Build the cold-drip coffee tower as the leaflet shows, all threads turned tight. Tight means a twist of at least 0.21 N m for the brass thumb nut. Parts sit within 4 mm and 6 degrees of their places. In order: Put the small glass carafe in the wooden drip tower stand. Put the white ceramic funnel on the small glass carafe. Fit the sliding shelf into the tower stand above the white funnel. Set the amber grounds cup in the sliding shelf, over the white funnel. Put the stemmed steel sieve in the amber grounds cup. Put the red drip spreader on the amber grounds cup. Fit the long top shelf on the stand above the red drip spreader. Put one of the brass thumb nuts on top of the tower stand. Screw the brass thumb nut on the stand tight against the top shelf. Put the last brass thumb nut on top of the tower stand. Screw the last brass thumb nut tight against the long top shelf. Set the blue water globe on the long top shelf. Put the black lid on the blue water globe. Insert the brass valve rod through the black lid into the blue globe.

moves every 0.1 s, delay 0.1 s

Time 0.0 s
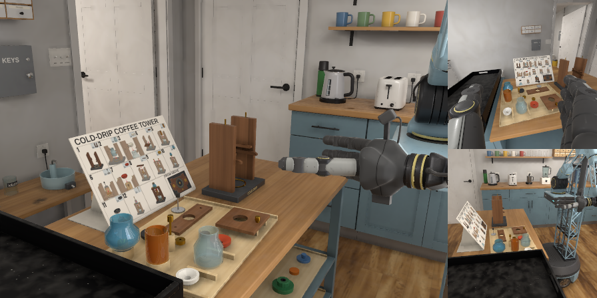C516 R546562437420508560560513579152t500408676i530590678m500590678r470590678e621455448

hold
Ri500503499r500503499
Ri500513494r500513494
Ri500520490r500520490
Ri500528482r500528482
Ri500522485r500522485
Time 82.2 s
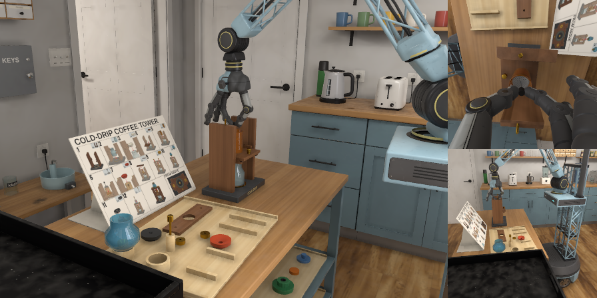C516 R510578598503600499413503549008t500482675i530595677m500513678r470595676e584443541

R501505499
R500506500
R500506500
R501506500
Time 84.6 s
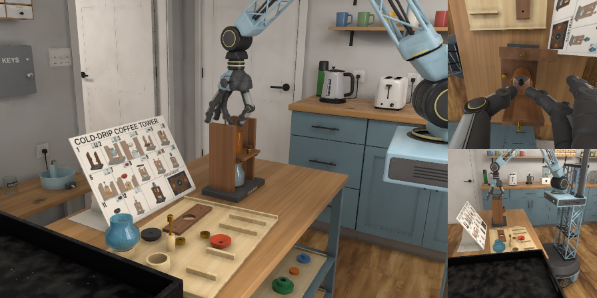C516 R510576598501600500413501549015t500477676i530595677m500516678r470595676e586442541

Ri500517491r500517491
Rt500501500i500520487r500517490
Ri500516489r500516489
R500499499500501500500t500499500i500513490m500503500r500514489
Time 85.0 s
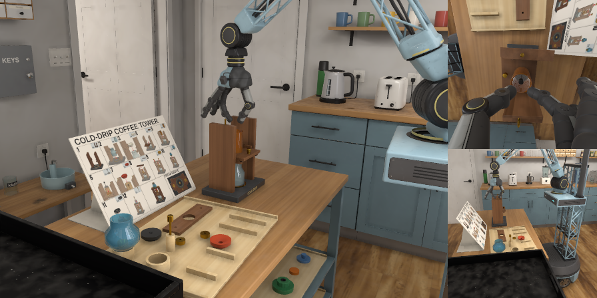C516 R510574598501600500413501549020t500476676i530612667m500520678r470611667e587441541

R500495491500506500500t500495500m500506500
R499490481500514500500t500491500i500506495m500509500r500506495
R497483468500522500500t500489500m500511500r500503497
R495479460500528500500t500488500m500512500
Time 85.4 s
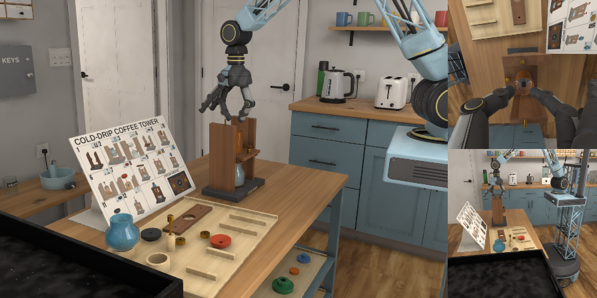C516 R510572594500600500418501557029t500473676i530622659m500525678r470623658e589440538

R495478456500532500500t500488500i500501499m500512500r500501499
R495480455500533499500t500487500m500512500
R495489453500534499500t500490500m500509500
R495500452500534499500
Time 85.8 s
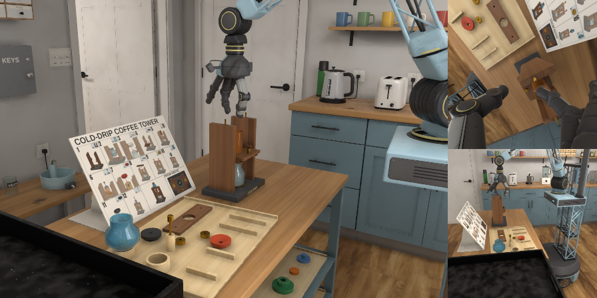C516 R508563574500600500457500590059t500458676i530624657m500540678r470625657e595436527

R495508451500535500500e500501470
R495511451500536500500
R495518451499536500500
R495526453499535500500
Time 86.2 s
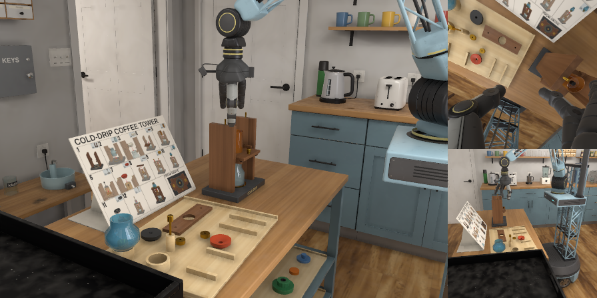C516 R507566553500600500508500600067t500454676i530624657m500544678r470625657e597436514

R495534457500532500500
R496539459500529500500
R496542462500527500500
R496543464500527500500
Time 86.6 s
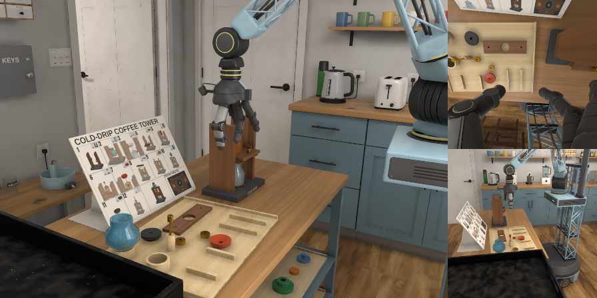C516 R505581534500600500552500586067t500454676i530624657m500544678r470624657e592441502

R497544464499527500500
R497543463499527501500e482526466
R496543464500526501500e483528464
R496543462500526500500
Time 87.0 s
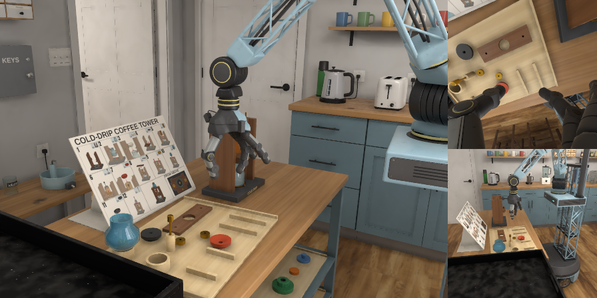C516 R504599519500600499581500559067t500454676i530624657m500544678r470624657e584451488

R496543463500527500500
R496543464500527501500
R497540465500525501500
R497536469500522500500
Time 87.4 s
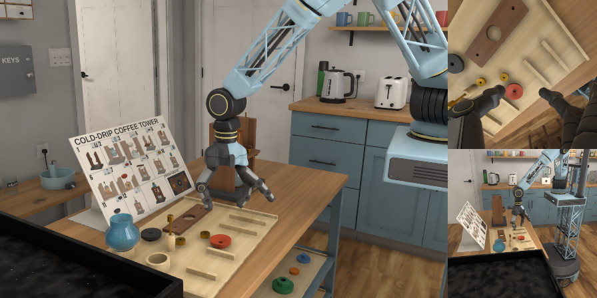C516 R503618503500600500597500523067t500454676i530624657m500544678r470624657e577464472

R498529475499518500500
R498521482499513501500
R500512490500507501500
hold
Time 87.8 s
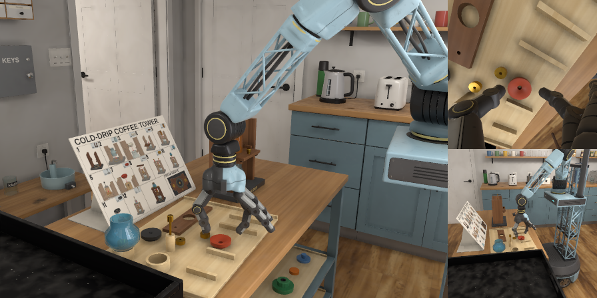C516 R502629494500600500600500500067t500454676i530624657m500544678r470624657e575474463

hold
R500499501499500500500
hold
hold
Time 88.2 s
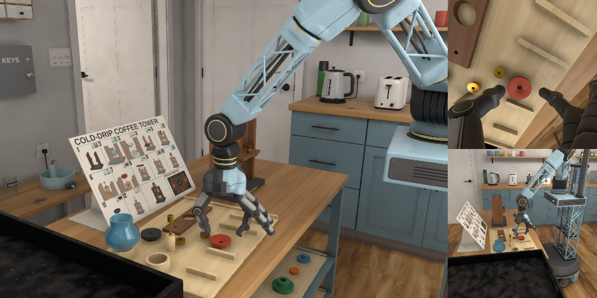C516 R502630493500600499600500498067t500454676i530624657m500544678r470624657e575475462

R499501500
R498502499
R497503498
R496504497
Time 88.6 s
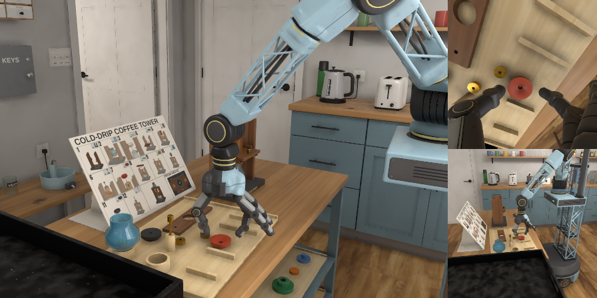C516 R502630493500600499600500498067t500454676i530624657m500544678r470624657e574475462

R497504498
R498505499
R499505499
R499505499
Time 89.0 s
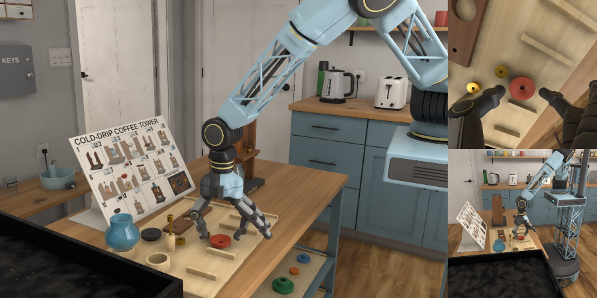C516 R501632492500600499600500498067t500454676i530624657m500544678r470624657e573477462

R500505500
R501506501
R501506501
R500505500
